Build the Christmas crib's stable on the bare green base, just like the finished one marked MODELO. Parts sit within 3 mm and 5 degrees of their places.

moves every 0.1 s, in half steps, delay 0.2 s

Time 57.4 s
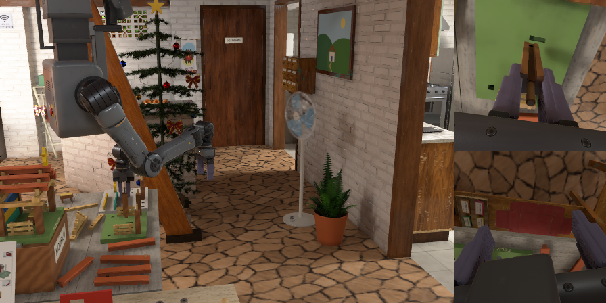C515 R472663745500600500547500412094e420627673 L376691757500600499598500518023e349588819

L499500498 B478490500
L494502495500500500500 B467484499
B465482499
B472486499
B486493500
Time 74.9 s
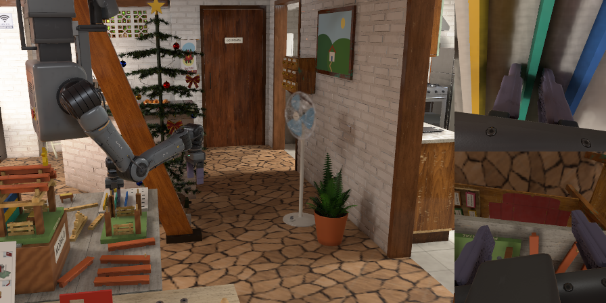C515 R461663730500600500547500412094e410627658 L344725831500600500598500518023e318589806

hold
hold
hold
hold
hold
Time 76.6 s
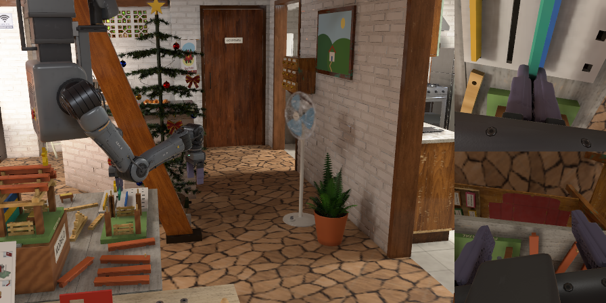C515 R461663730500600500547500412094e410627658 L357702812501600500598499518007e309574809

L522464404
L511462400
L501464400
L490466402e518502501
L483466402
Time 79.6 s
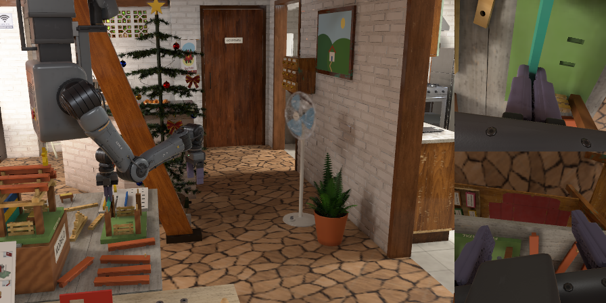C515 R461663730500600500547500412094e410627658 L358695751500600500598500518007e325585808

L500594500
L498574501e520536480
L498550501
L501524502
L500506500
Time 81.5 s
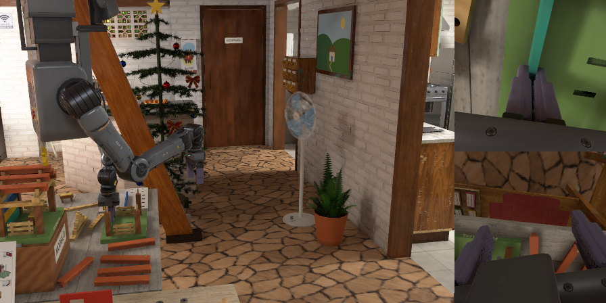C515 R461663730500600500547500412094e410627658 L358719750500600500598500518007e330598802

hold
hold
L500492500
L498464504
L491436512
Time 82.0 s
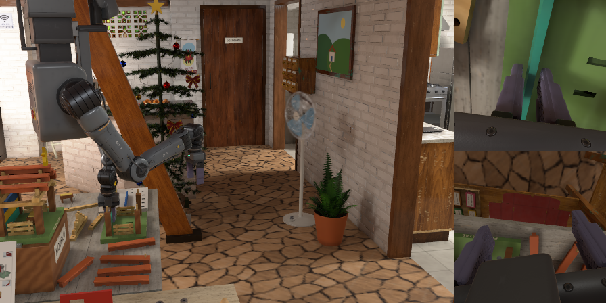C515 R461663730500600500547500412094e410627658 L358719750500600500598500518020e330598802

L477424526
L464428538500500500503
L450446554
L442468565
L435488570
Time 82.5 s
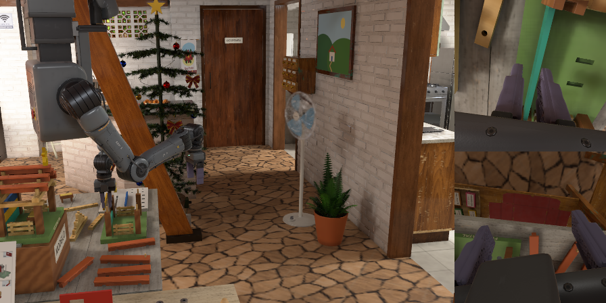C515 R461663730500600500547500412094e410627658 L352702757501600500598499518020e319587807

L436500575
L443506580
L451508584
L460508589
L468506593
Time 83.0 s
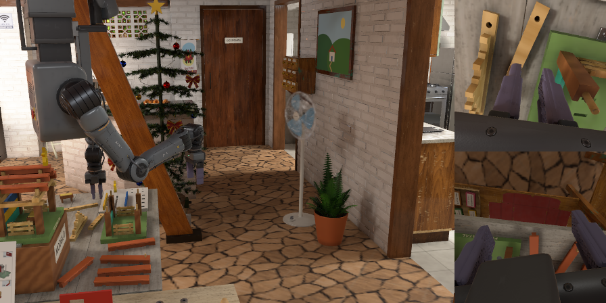C515 R461663730500600500547500412094e410627658 L336700778500600500598500518023e296572807

L479506594
L489506597
L497506598
L502508597
L506508596
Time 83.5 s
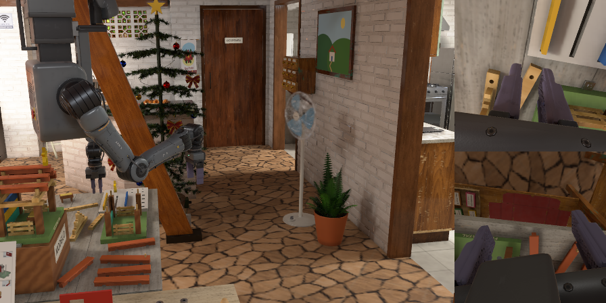C515 R461663730500600500547500412094e410627658 L329702805500600500598500518023e290567805

L507512591e534514512
L505530569
L504542545
L499532518
hold
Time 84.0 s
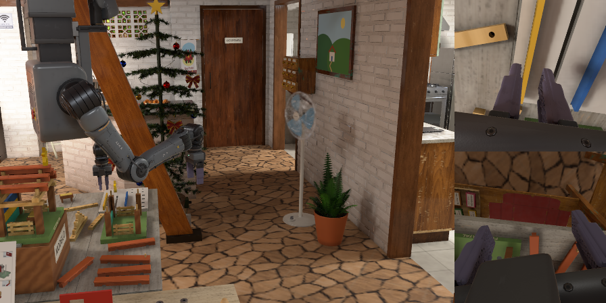C515 R461663730500600500547500412094e410627658 L331707828501600500598500518023e298571807

hold
hold
L499538498
L499574498
L500572497500502500500
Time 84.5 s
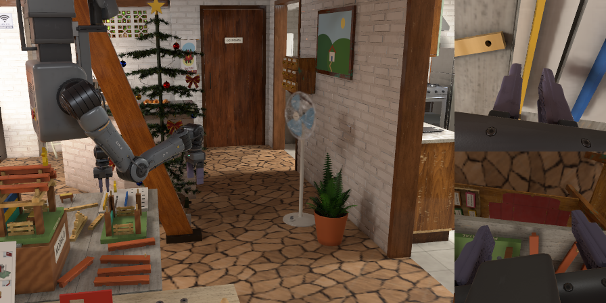C515 R461663730500600500547500412094e410627658 L331711829500600500598500518023e301574808

L500550500
L500524503
L500506500
hold
L500500500500500500477
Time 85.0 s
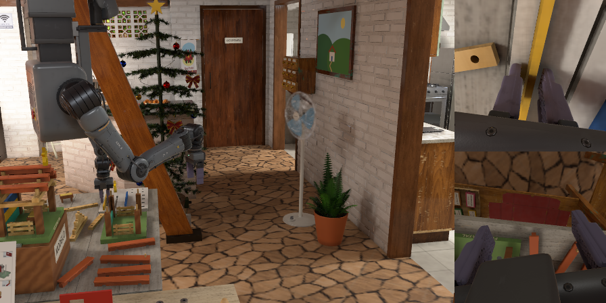C515 R461663730500600500547500412094e410627658 L330725829500600500598500517023e311586806

L500500500
hold
hold
hold
hold
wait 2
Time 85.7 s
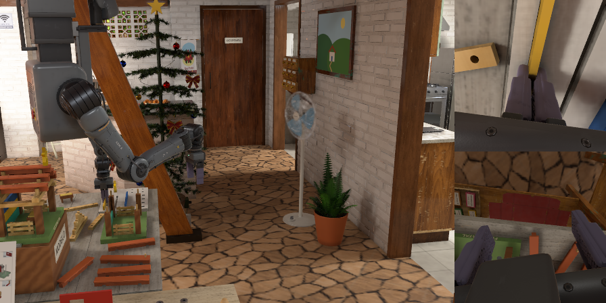C515 R461663730500600500547500412094e410627658 L330725829500600500598500517007e310586806

L500484500
L500466500
L500444500
L502424493
L507412482
L511410469
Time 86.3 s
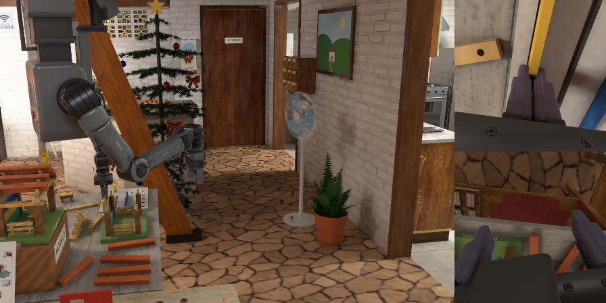C515 R461663730500600500547500412094e410627658 L331718829500600500598500517007e306580807

L516416452
L522426440
L527442426
L529456417
L532468410
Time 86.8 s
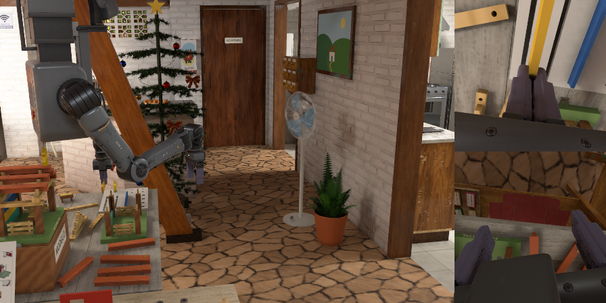C515 R461663730500600500547500412094e410627658 L334694819500600500598500517007e290565805

L533478409
L533484406
L533486406
L533486406
L533488406e553520517
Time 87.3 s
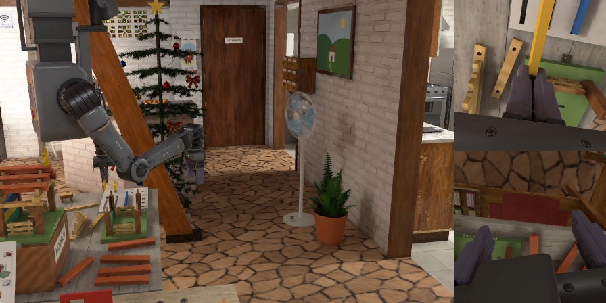C515 R461663730500600500547500412094e410627658 L343685794500600500598500517007e289564805

L533488406
L536484409
L532486404
L530490408
L527506426
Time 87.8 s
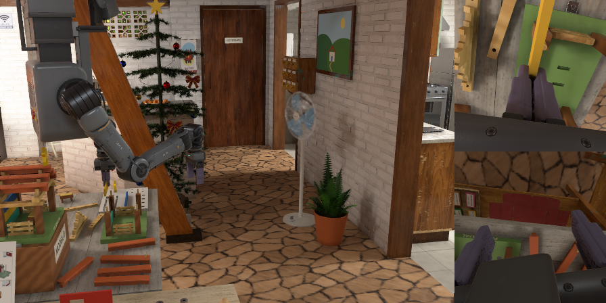C515 R461663730500600500547500412094e410628658 L352681768501600500598499517007e304571809

L520520447
L509520473
L502512493
hold
hold
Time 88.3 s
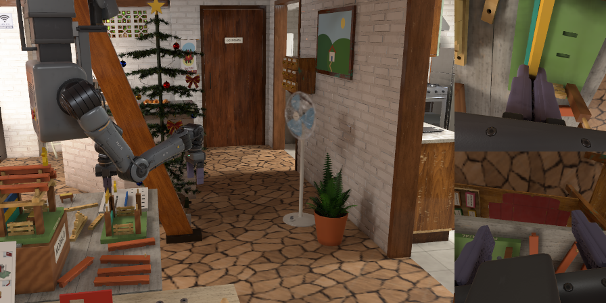C515 R462663730500600500547500412094e410628658 L358683750500600500599500517007e324581809

hold
L500504500500498500500
L498510501
L497520500
L499530498
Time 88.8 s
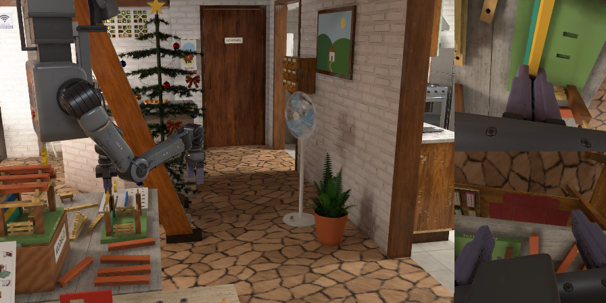C515 R461663730500600500547500412094e410628658 L358685750500600500598500518007e324581809

L502532499
L500528500
L501522502
L500518500
L500510500
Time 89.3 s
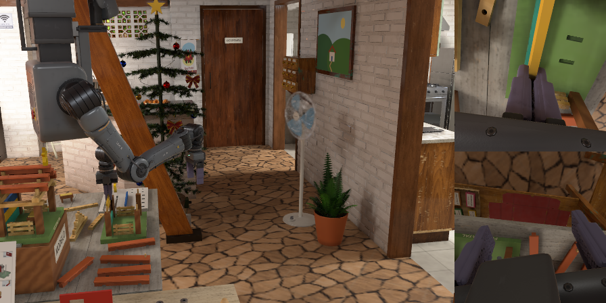C515 R461663730500600500547500412094e410628658 L358692750500600500598500518007e324585808

hold
hold
L500500500
L500506500
L500528500e512508496
L500552500
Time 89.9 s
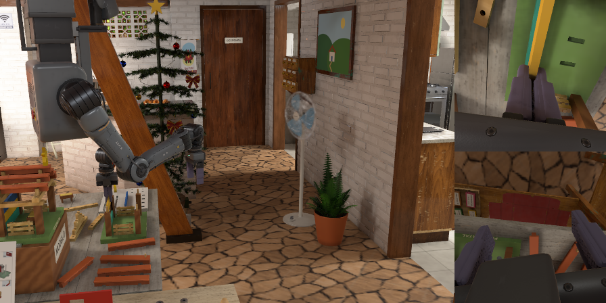C515 R461663730500600500547500412094e410628658 L358694750500600500598500518007e325586807

L502562499
L499562498
L500548500
L500532500
L500516500
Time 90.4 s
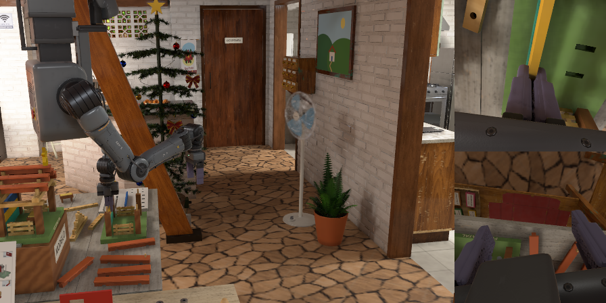C515 R461663730500600500547500412094e410627658 L358708750500600500598500518007e328592805

L500504500
hold
hold
L500500500
hold
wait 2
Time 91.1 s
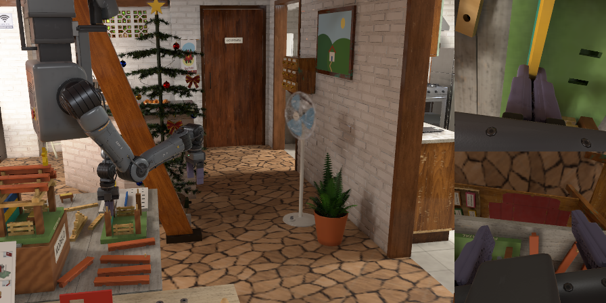C515 R461663730500600500547500412094e410627658 L358712750500600500598500518007e328594804

L500500500500500500513
hold
hold
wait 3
L501488502
L505456509
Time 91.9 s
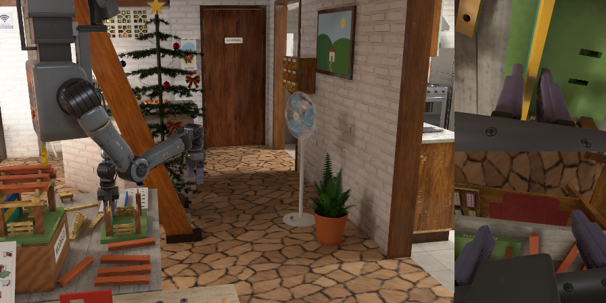C515 R461663730500600500547500412094e410627658 L358712750500600500598500518020e328594804

L511434527
L522440554
L530462575500500500503
L534488587
L535508592
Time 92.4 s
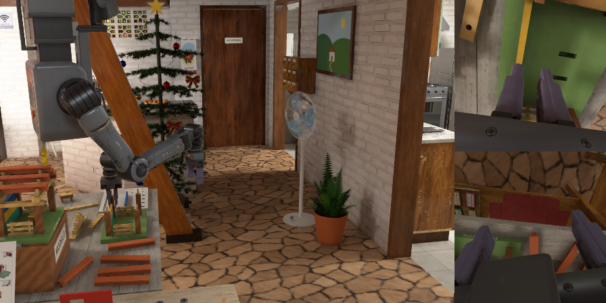C515 R461663730500600500547500412094e410627658 L362699759501600500598499518020e324586807

L529516594e501484504
L522516597
L509514599
L496516599
L489518597
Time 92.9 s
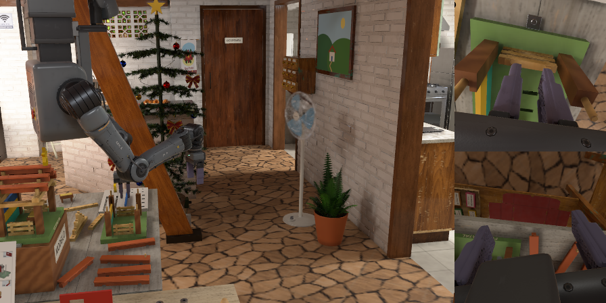C515 R462663730500600500547500412094e410627658 L370702785500600500598500518023e321580809

L483516596
L477516598
L473516596e501496502
L471516593
L471514590
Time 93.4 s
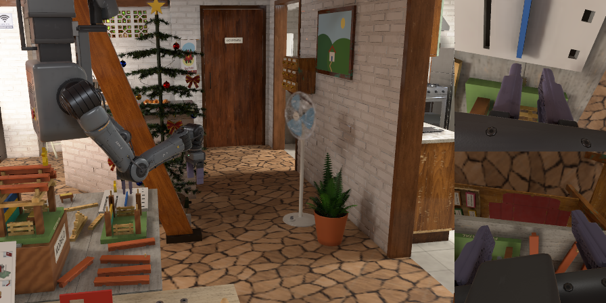C515 R461663730500600500547500412094e410627658 L365707813500600500598500518023e318579809

L467514581501502502500
L474510561
L486504531
hold
hold
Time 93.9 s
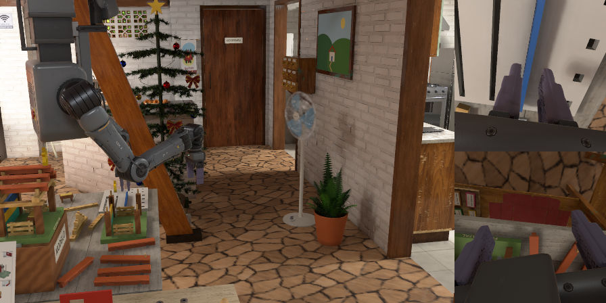C515 R461663730500600500547500412094e410627658 L357710834500600500599500517023e319580809

L502538499
L501574502
L502572496
L500550497
L498526501
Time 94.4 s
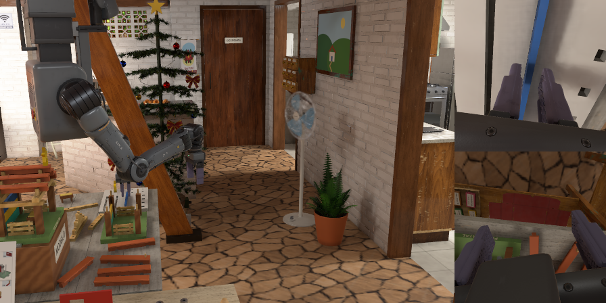C515 R462663730500600500547500412094e410627658 L358720834500600500599500517023e324586807

hold
hold
L501498502500500500477
hold
L500500500
hold
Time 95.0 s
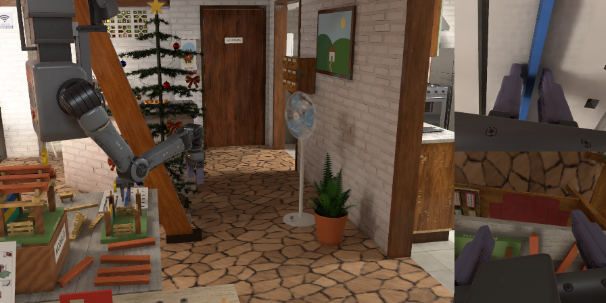C515 R461663730500600500547500412094e410627658 L357725834500600500599500517023e328592805

hold
hold
hold
hold
L500486500
L500466500
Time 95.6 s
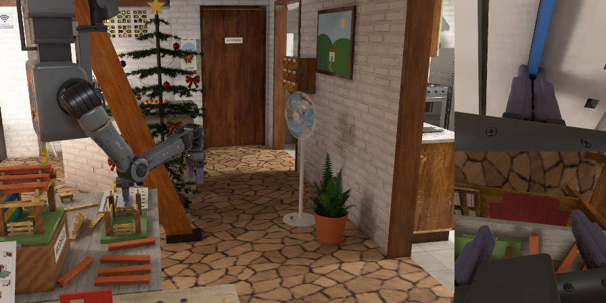C515 R461663730500600500547500412094e410627658 L357725834500600500599500517007e328592805

L502442499
L505422494
L509410485e458434517
L515410473
L525416460
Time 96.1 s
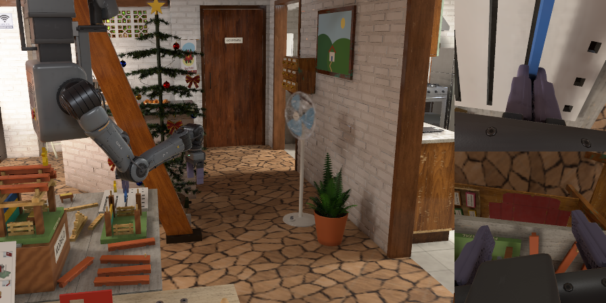C515 R461663730500600500547500412094e410627658 L358710833500600500599500517007e320583808

L531424448
L538436438
L545448430
L549460422
L552468420
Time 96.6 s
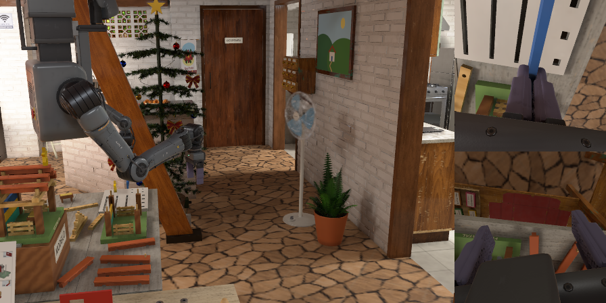C515 R461663730500600500547500412094e410627658 L366689819500600500599500517007e311570810

L550474418e541500504
L550478418e548500503
L548480425e547504502
L540484437e543506500
L522490463
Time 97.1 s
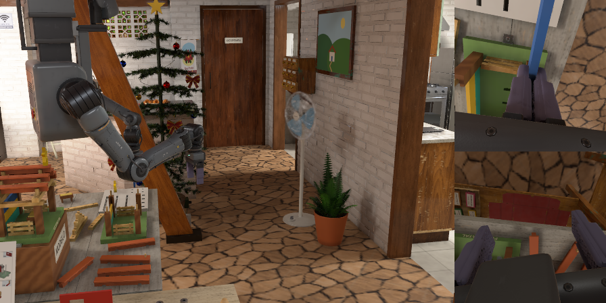C515 R462663730500600500547500412094e410627658 L380681797500600500599500517007e320570811

hold
L500500500
hold
B499500500
B494504500
B484510500
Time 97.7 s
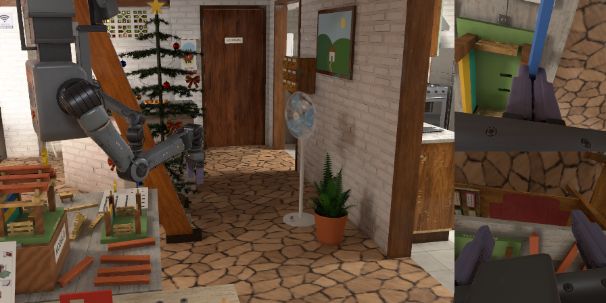C515 R461663730500600500547500412094e410627658 L385679790500600500599500517007e326571811

B472517500
B461524500
B454528500
B450530500
B449531500
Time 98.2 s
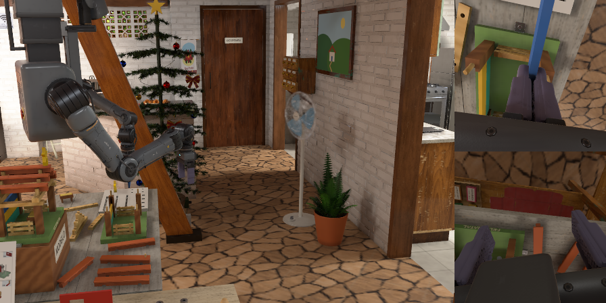C515 R448663731500600500547500412094e397627659 L372679791500600500599500517007e312571812

B451530500
B456527500
B463523500
B473517500
B484510500
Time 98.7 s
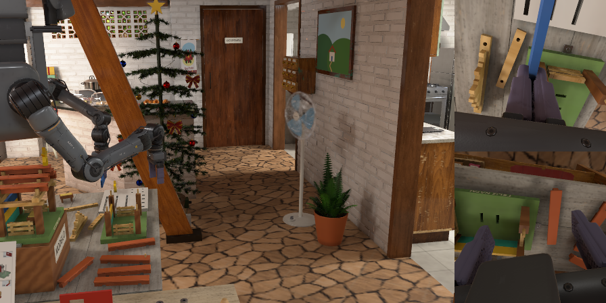C515 R416663733500600500547500412094e365627661 L339679793500600500599500517007e280571814

hold
hold
hold
hold
hold
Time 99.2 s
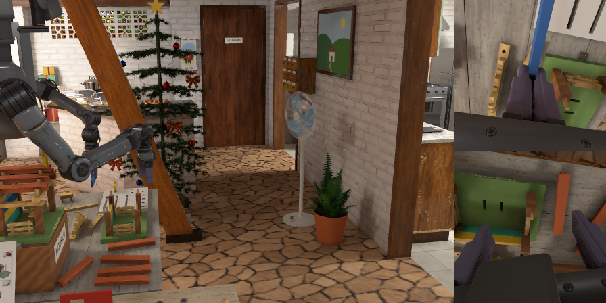C515 R407663733500600500547500412094e355627661 L330679793500600500599500517007e271571814

hold
L523500467
L543500434
L555500417
L557500413
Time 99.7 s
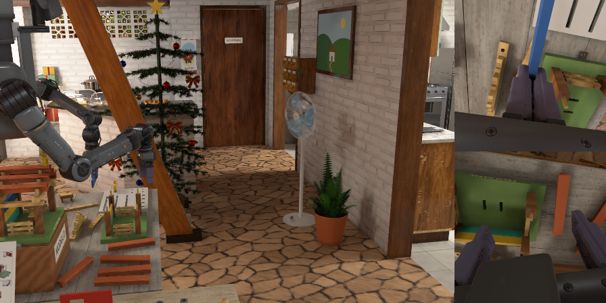C515 R407663734500600500547500412094e355627661 L332679791500600500598500517007e273571814

L558500412e590516476
L557500410
L558500412
L555502414
L546514429
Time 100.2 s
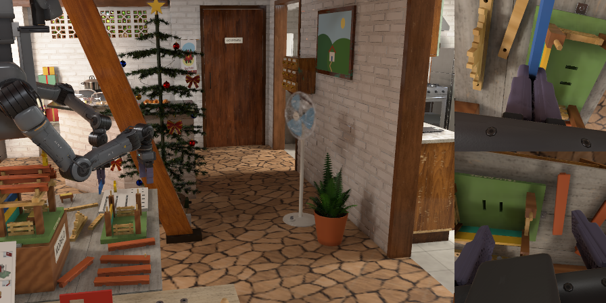C515 R407663733500600500547500412094e355627661 L347679767500600500598500517007e297577808

L534526449
L518524474
L504514492
hold
hold
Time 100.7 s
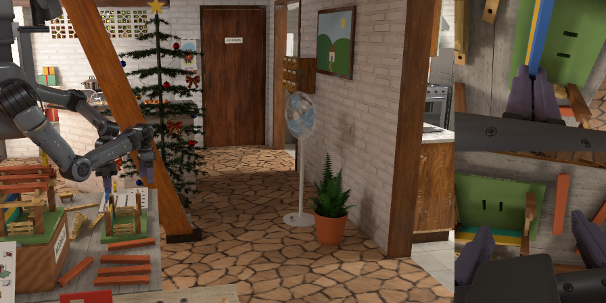C515 R407663733500600500547500412094e355627661 L358683750500600500598500517007e313583798

hold
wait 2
L501504502500498500500
L500510503
L498522501
L500530500e505508494
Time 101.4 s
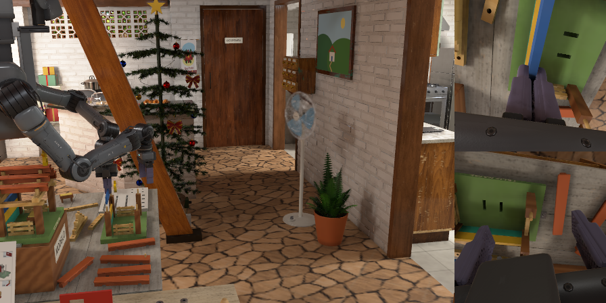C515 R407663733500600500547500412094e355627661 L358684750500600500598500518007e313584798

L500532500
L501526502
L500524500
L502518499
L500510500
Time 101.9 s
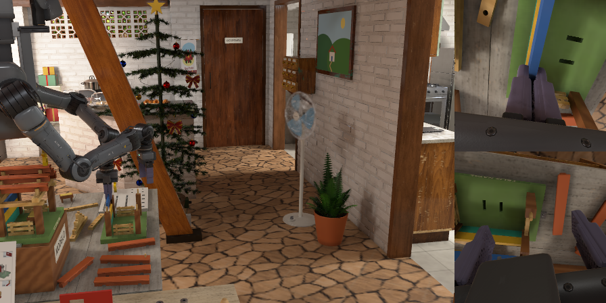C515 R407663733500600500547500412094e355627661 L358692750500600500598500518007e313587796

hold
hold
L500500500
L500504500
L500522500
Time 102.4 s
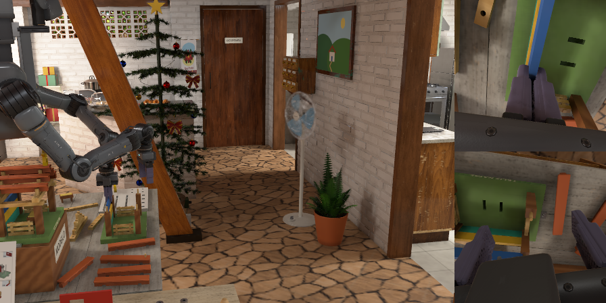C515 R407663733500600500547500412094e355627661 L358694750500600500598500518007e313588796

L500542500
L500542500
L500530500
L500514500
hold
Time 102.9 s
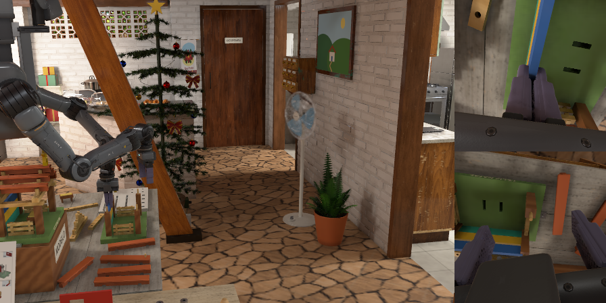C515 R407663733500600500547500412094e355627661 L358702750500600500598500518007e313592794

hold
L500500500
hold
hold
hold
L500500500500500500513
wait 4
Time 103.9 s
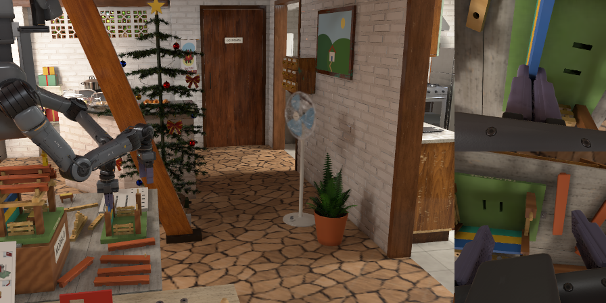C515 R407663733500600500547500412094e355627661 L358703750500600500598500518007e314593793

hold
L500498500
L500474500
L500446500
L487440513500504500500
L469452529500508500519
